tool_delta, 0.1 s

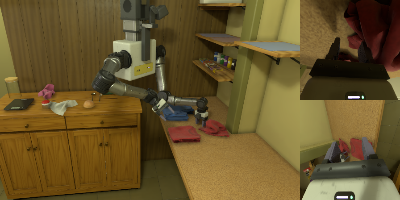R 128 628 1242, 72 64 -26, -69 69 -20, 60. L 416 847 1540, 3 100 -4, 68 -5 -73, 50. Base. Camera 891, 1 39 92, 100 -2 0

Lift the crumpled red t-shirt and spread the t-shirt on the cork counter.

R500500500 L500498511501500500500
